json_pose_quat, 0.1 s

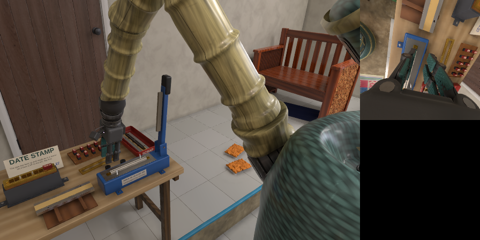R 537 -550 145, 16 -12 -98, 44 -88 18, 28. Base. Camera 415 259 695, -16 -87 -46, -98 18 0
{"arm": {"position": [0.537, -0.550, 0.145], "rotation": [0.079, 0.967, 0.235, 0.063], "gripper": 0.028}, "base": [0.000, 0.000, 0.000]}

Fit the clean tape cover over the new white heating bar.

{"arm": {"position": [0.578, -0.534, 0.145], "rotation": [0.116, 0.960, 0.233, 0.105]}}
